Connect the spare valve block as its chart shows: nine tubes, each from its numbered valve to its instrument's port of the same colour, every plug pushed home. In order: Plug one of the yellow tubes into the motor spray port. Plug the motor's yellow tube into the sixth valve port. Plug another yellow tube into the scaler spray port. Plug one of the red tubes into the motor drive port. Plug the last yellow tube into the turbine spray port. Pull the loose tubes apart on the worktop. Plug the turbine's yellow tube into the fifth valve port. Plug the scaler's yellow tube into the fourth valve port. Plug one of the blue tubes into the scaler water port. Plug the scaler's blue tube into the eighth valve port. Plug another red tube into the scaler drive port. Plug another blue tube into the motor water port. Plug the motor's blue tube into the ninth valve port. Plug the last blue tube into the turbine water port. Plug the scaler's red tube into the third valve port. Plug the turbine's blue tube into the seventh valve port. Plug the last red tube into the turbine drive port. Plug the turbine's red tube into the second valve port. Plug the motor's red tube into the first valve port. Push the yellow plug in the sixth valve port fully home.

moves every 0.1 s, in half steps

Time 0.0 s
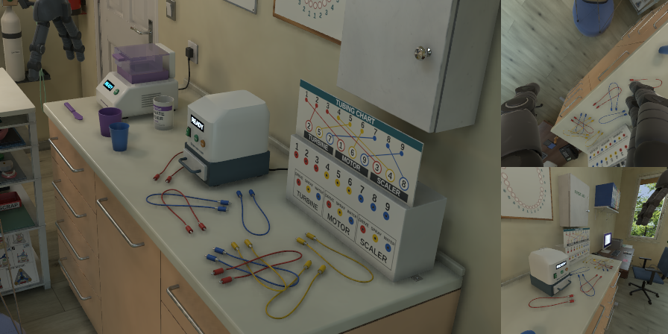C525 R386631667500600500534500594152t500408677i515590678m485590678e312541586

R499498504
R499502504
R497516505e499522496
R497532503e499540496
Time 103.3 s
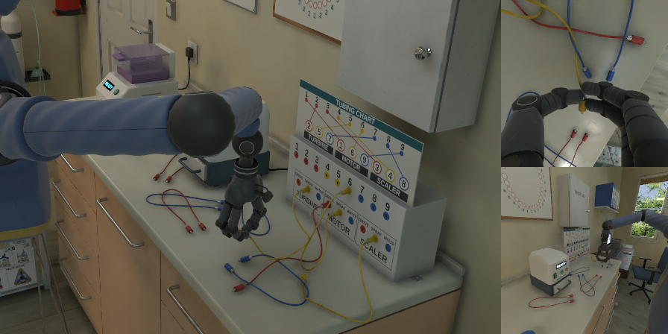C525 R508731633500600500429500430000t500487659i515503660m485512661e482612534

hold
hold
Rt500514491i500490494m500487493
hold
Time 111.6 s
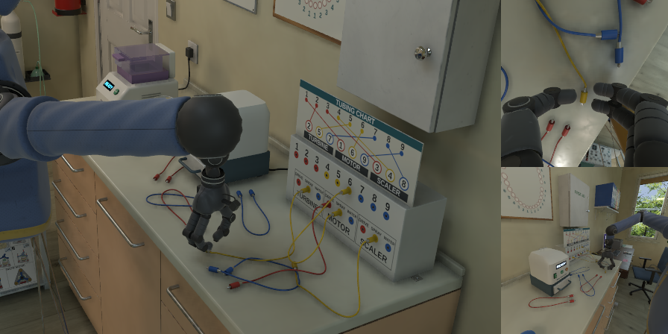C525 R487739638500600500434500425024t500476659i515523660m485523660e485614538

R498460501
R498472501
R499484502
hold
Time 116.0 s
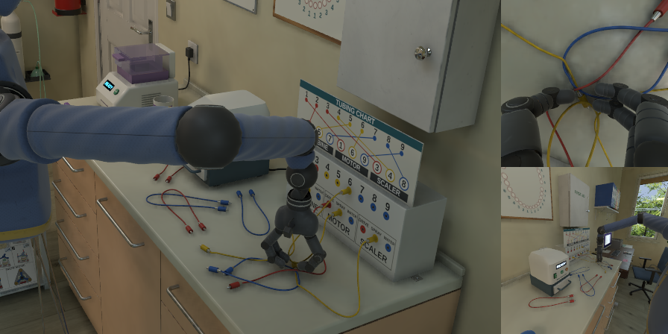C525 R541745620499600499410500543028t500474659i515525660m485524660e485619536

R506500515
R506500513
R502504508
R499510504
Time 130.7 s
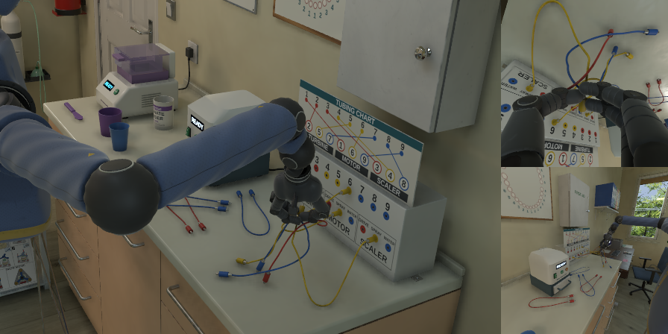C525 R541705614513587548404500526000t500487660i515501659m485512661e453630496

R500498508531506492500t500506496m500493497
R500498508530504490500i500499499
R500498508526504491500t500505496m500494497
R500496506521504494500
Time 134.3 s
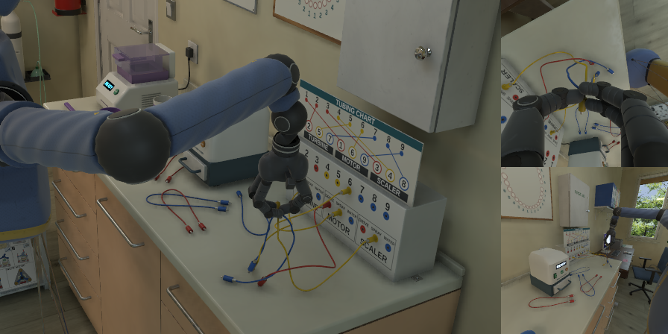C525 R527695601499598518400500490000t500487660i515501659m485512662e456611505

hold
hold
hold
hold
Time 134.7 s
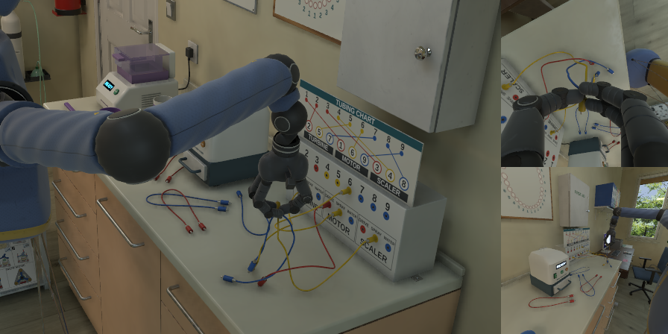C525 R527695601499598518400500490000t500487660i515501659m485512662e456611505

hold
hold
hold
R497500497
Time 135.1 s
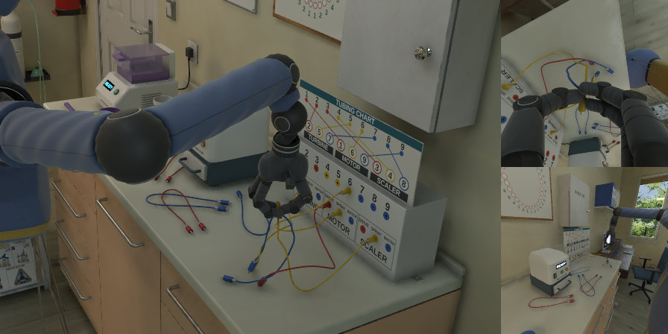C525 R527695601499598518400500490000t500487660i515501659m485512662e456611505

R499506490498498501500
R502516479496496499500
R507524471496494499500
R507528467496494499500
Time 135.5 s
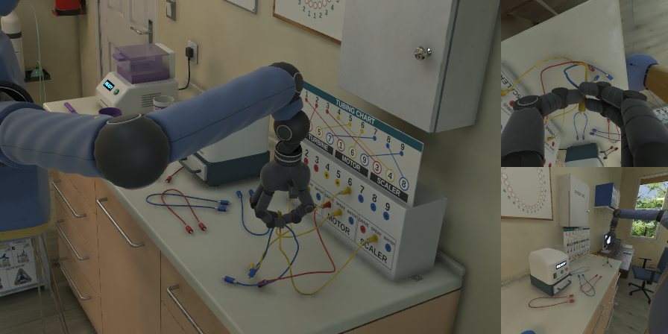C525 R528700596498599515401500487000t500487660i515501659m485512662e456613504

R507528465494494500500
R507528465494494500500e496508493
R507530465495494497500
R507528467495494497500
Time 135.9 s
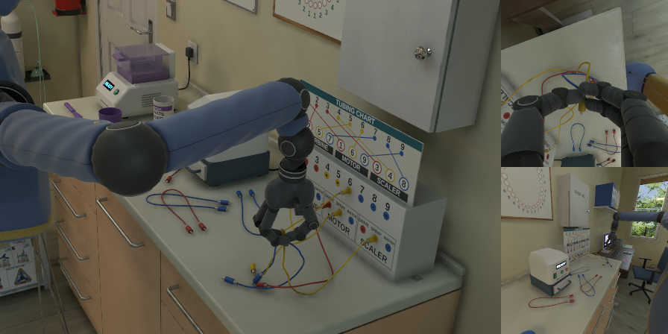C525 R530707588498599512402500482000t500487660i515501659m485512662e455615502

R507530465494494500500
R508530469494494500500
R507530471495492497500
R505532474495492497500
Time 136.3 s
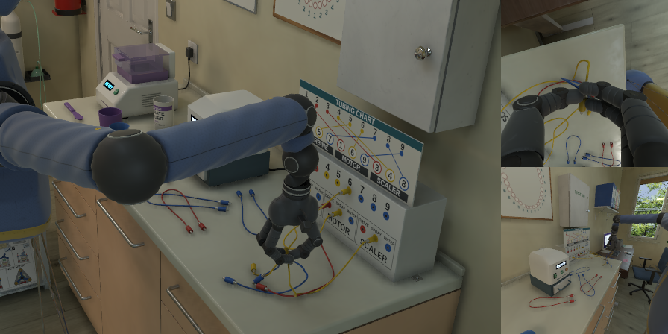C525 R533714580498600508403500476000t500487660i515501659m485512662e455618501

R504534476493492498500
R505534480493492498500e504508501
R505534480495494497500e502508499
R504534478495494497500
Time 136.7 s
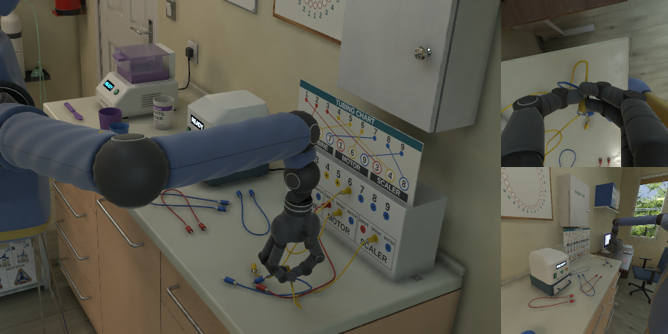C525 R534723575499600504404500471000t500487660i515501659m485512662e456620501

R504534478495492497500
R505532480496492499500
R503532481496494499500
R503522487497496497500
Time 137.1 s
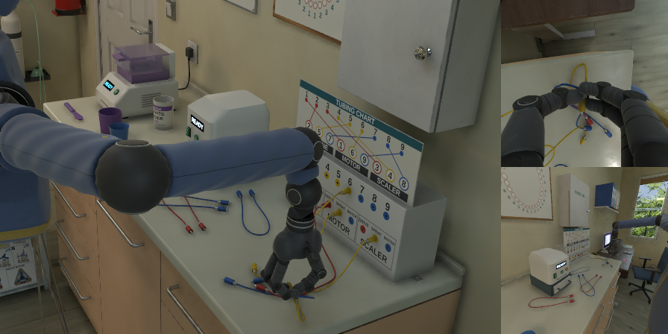C525 R536731570499600500406499466000t500487660i515501659m485512662e456622501

R500514492497496497500
hold
hold
hold
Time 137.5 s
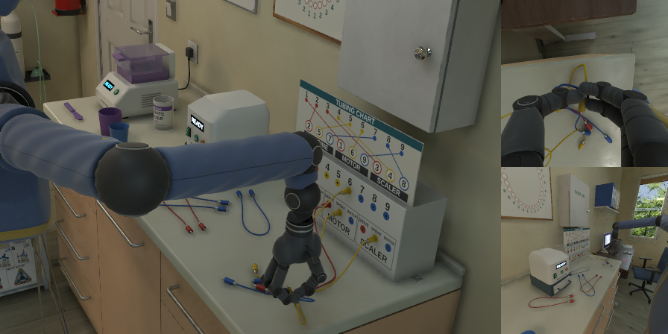C525 R536732570500600499406500465000t500487660i515501659m485512662e456623501

hold
hold
hold
R496492501
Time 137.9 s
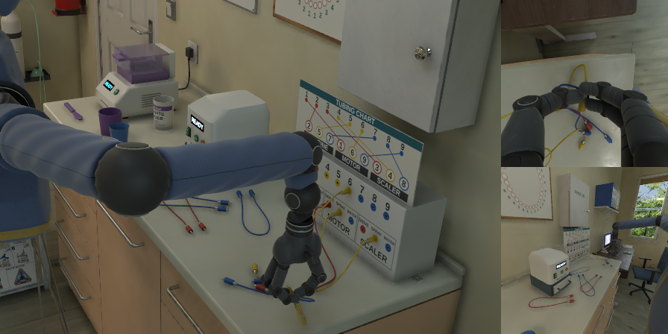C525 R536732570500600499406500465000t500487660i515501659m485512662e456623501

R494486502500502500500
R492476500500504500500
R492468500500506500500
R490460501500506500500e493488498
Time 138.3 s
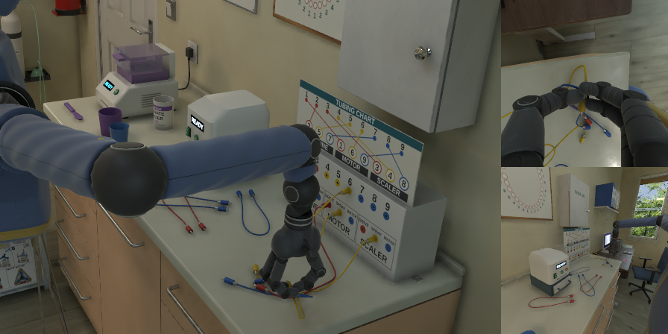C525 R535727569500600500405500468000t500487660i515501659m485512662e455623500

R488454501500508500500
R486450502501508502500
R485452500501508502500e491482498
R487454499500508500500e487470499
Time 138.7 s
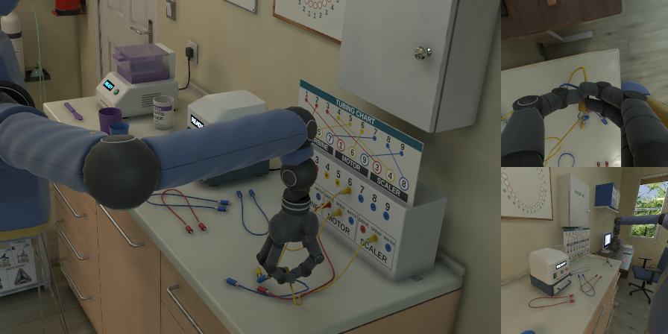C525 R533717569500600501403500474000t500487660i515501659m485512662e452619499

R486452502498508501500e491464505
R485454504499508502500e491466505
R484460509500508500500e491468505
R482466511500508500500e490474503
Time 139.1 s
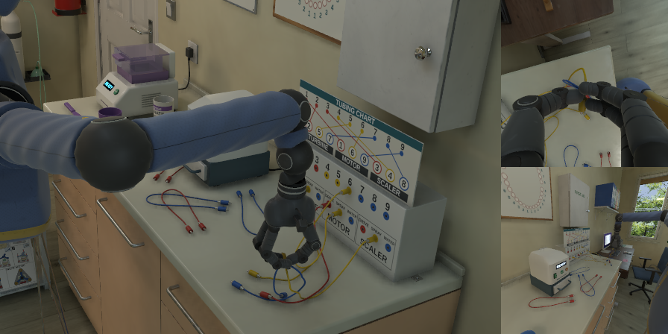C525 R530708570500600500402500480000t500487660i515501659m485512662e449612499

R480466512500506500500e493476504
R481470514501506502500e495478505
R481470515499508502500e497480505
R481472515498508501500e495482504
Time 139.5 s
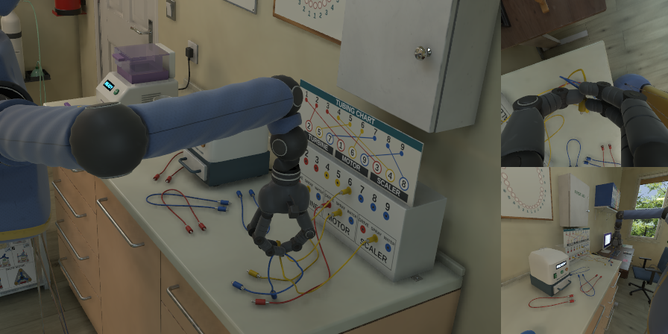C525 R526702573500600500401500486000t500487660i515501659m485512662e448606500

R481472515500506500500e492482502
R481474514500506500500e492482502
R484478511500506500500e497488503
R490484509e498494501
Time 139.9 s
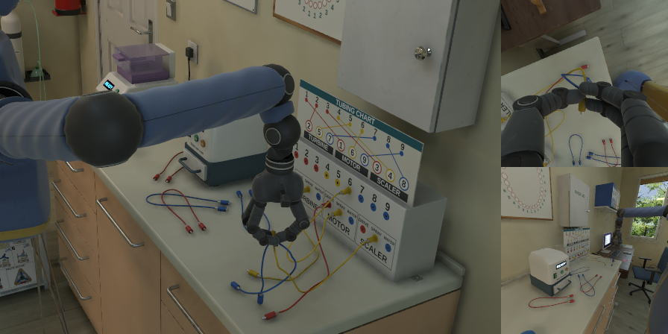C525 R523698575500600500401500490000t500487660i515501659m485512662e446602500

R493490506501502502500
R495494504
hold
hold
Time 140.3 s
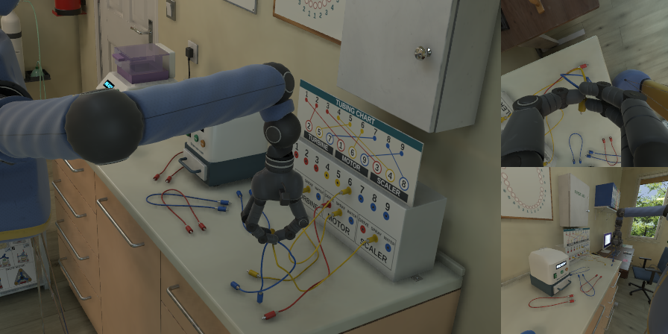C525 R523697576499600500400499490000t500487660i515501659m485512662e446601501

hold
hold
hold
hold
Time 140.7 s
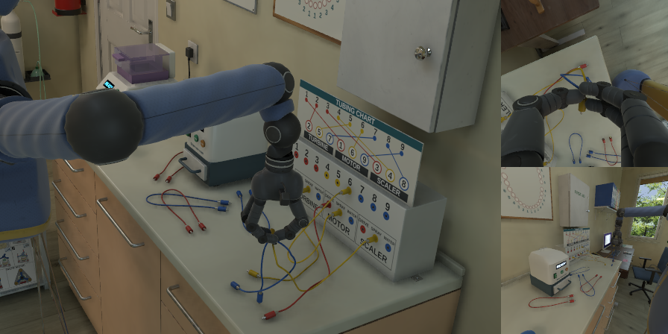C525 R523697576499600500400499490000t500487660i515501659m485512662e446601501

hold
hold
hold
hold
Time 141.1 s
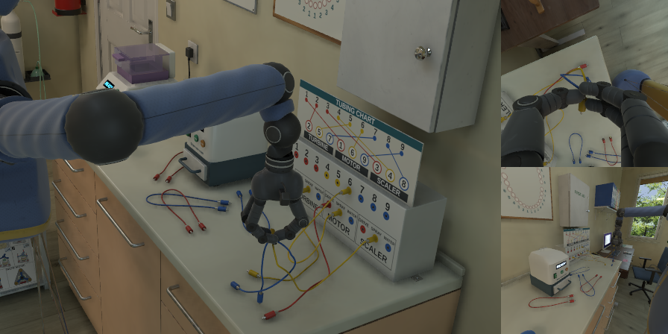C525 R523697576499600500400499490000t500487660i515501659m485512662e446601501

hold
R495498505499498498500
R492502508
R489508513500494500500
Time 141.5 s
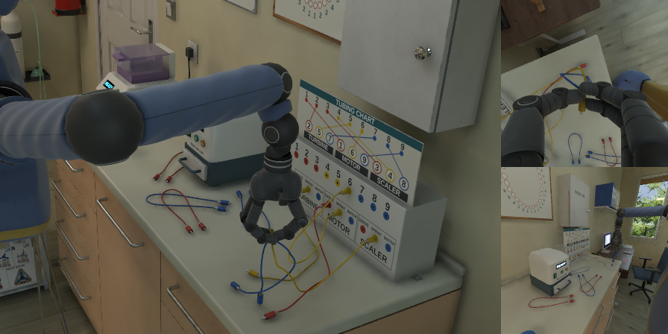C525 R522698577500600500401500489000t500487660i515501659m485512662e446601501

R487514520500492500500
R484518523500490500500
R484518525500488500500
R490518525499488498500
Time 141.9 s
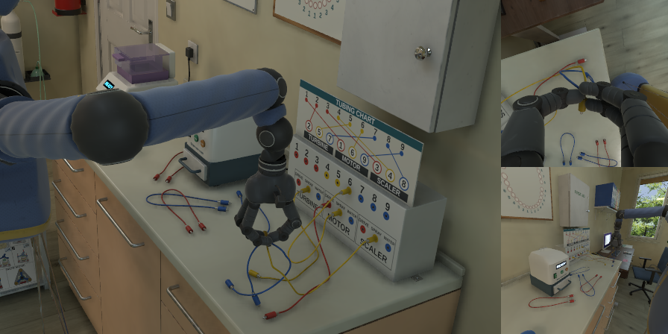C525 R520703582500600500402500481000t500487660i515501659m485512662e448602502

R499520525499490498500e513500511
R509522525502490499500e517496516
R520522526502488499500
R528522526502488499500
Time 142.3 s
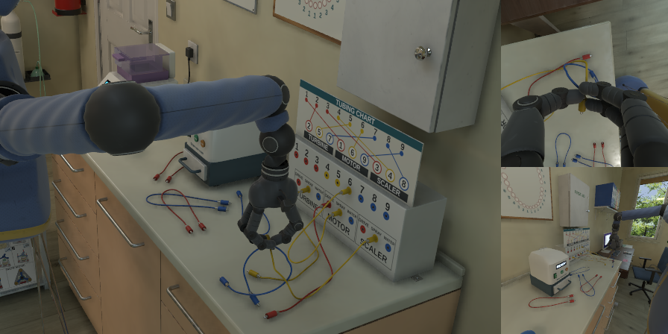C525 R523708587500600500404500472000t500487660i515501659m485512662e452600506

R532524526500488500500e535514523
R532526525500488500500e536526519
R529528523501488498500e534524520
R527530522501488498500e531516521
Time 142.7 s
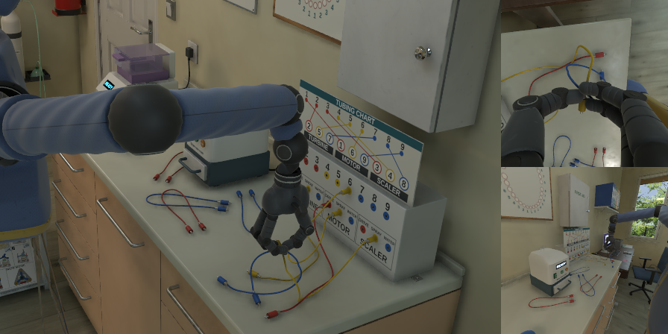C525 R531715592500600500407500464000t500487660i515501659m485512662e460602512

R527532522501488498500e532524520
R527536522499490498500e533536516
R527538522499490498500e532532518
R527538522501488498500
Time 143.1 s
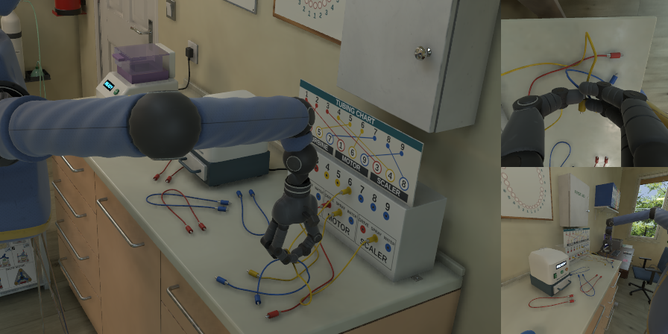C525 R537724597500600499410500456000t500487660i515501659m485512662e467607518

R527536522502488499500e531528521
R524534520500490500500e529536515
R522536519499492498500e528534517
R519536518501494498500e524524518
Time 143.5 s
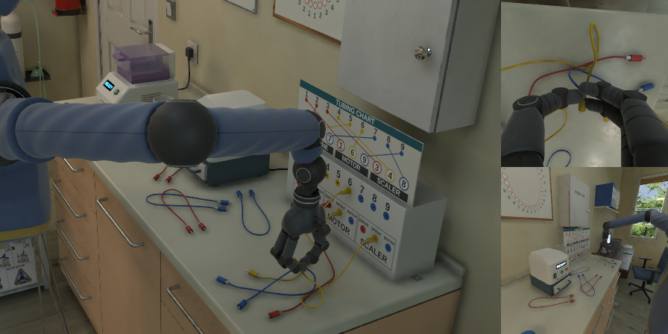C525 R543733601500600499414499449000t500487660i515501659m485512662e474612523

R517536516501494498500e522520519
R514534513501494498500e520532513
R511532511e518546505
R507530509
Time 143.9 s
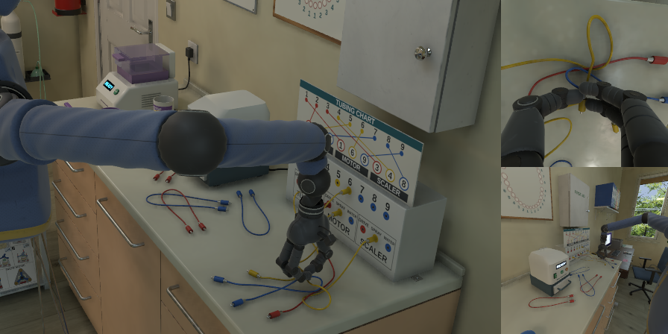C525 R547741604500600500415500447000t500487660i515501659m485512662e478618526

R503526503500498500500
R501518502
R499514502
R497510503
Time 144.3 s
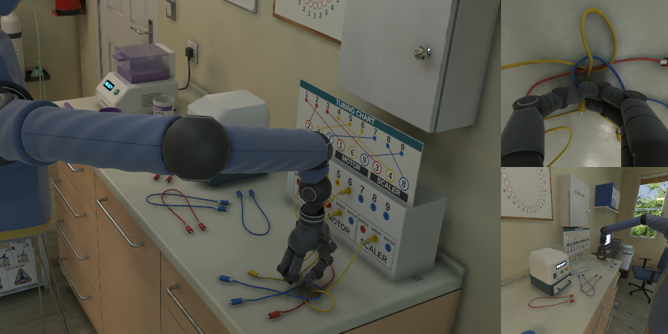C525 R547746604500600500416500446000t500487660i515501659m485512662e480621527

R496506501
Rt500510493i500498497m500491494
Rt500498498i500512499m500502497
Rt500490499i500520500m500510498
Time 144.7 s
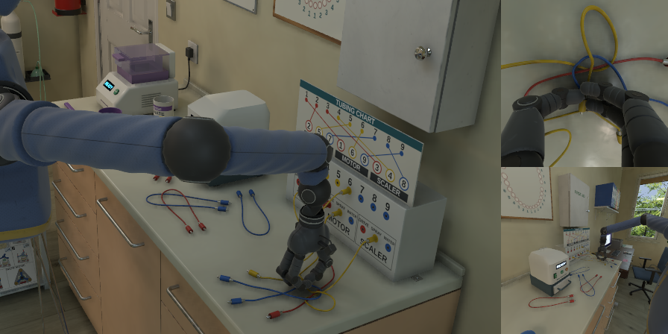C525 R547747604500600500416500446000t500487659i515505658m485513660e480621527

Rt500487501i500522502m500511499
Rt500489501i500517502
Rt500496499i500509501m500504500
Rt500500499
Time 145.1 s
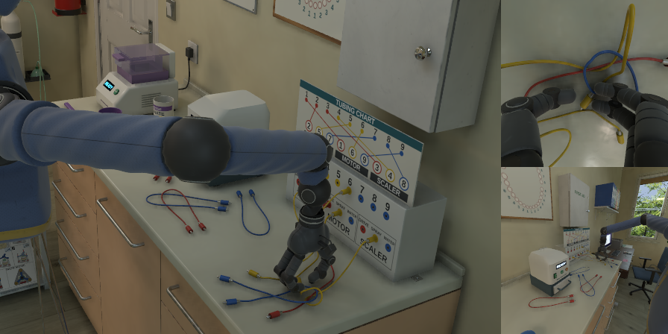C525 R547747604500600500416500446026t500475659i515525660m485523660e480621527

Ri500499500m500499500
R498494501i500498500
R498488501
R497480503
